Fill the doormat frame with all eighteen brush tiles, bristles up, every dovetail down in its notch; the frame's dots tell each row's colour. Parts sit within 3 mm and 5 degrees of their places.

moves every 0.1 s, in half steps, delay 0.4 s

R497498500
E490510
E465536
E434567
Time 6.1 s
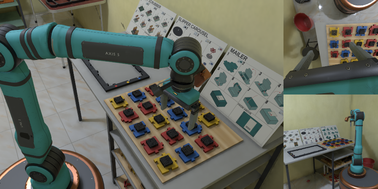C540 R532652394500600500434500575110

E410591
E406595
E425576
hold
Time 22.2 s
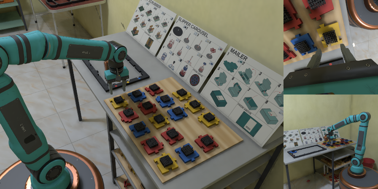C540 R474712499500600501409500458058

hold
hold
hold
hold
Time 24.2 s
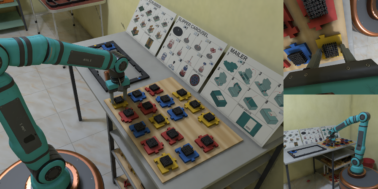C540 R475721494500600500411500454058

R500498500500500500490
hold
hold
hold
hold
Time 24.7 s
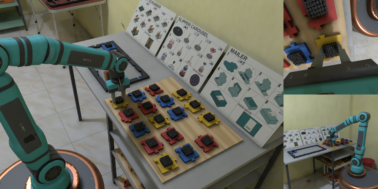C540 R475721494500600500412500453041

R498474499
R495450509501502498500
R485432542501508498500
R472432580500518500500
R460450619499530502500
R453468642502540501500
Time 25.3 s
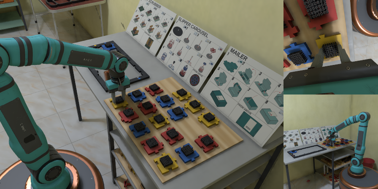C540 R475720494500600500412500453041

R447484653502548501500
R446494659502554501500
R445498661502556501500
R445500661502558500500
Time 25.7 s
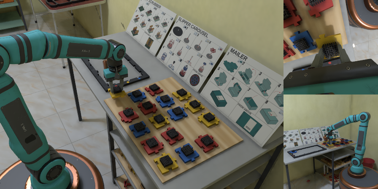C540 R471710505500600499408500462041

R445498660502558500500
R445498660502558500500
R445498659502558502500
R446500659502558502500
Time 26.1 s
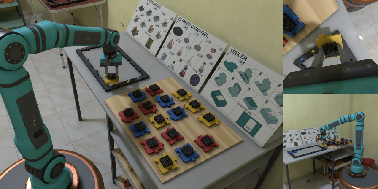C540 R463708532501600499400500491041

R446500659502558501500
R446500659502558499500
R447498660502558499500
R447498658503558501500
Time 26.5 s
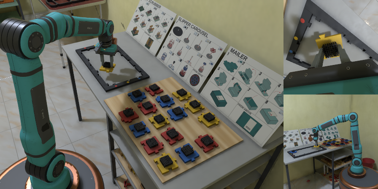C540 R455708556501600499402501521041

R449500659503556501500
R449502655501554502500
R452506646500546500500
R455512633502538501500
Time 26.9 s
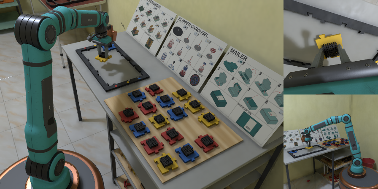C540 R444708587501600499417501556041

R463524608503524500500
R472534580502514501500
R483542546
R492542521
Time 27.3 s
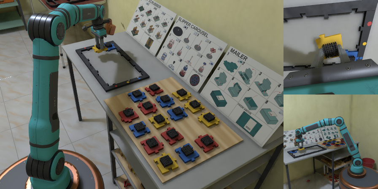C540 R437708611500600499437501578041

R498528503
hold
hold
hold
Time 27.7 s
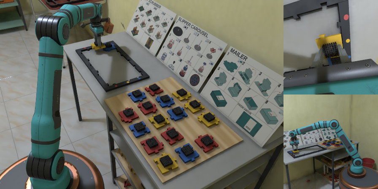C540 R431714630500600499449501586041

hold
hold
hold
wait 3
R499498497
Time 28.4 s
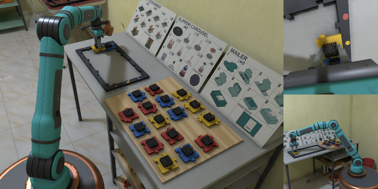C540 R430718631500600500449500586041

R499502497
R499506497
R499510497
R499510497
R499510497
R499510497
R501508498
R501504498
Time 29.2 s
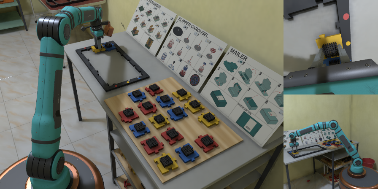C540 R430719631500600500449500586041

hold
hold
R499500497501502498517
hold
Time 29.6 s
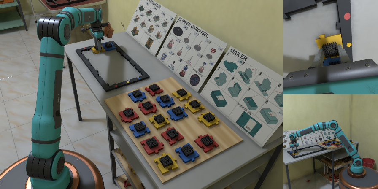C540 R430722631500600500449500586041

R499498497500500500500
hold
R501484498
R500462496
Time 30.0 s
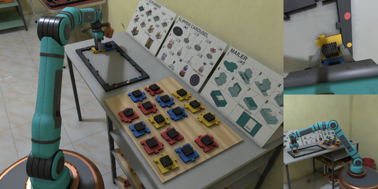C540 R430723631500600500449500586058

R507442476
R524434440
R541442399
R553458367
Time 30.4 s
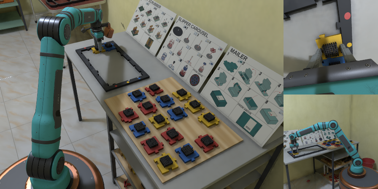C540 R430722631500600500449500586058

R561476350
R564490345500502500500
R566496341
R565498341
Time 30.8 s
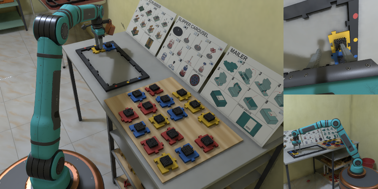C540 R435712620500600500449500586058

R565496341
R564496341
R564496341
R564498341
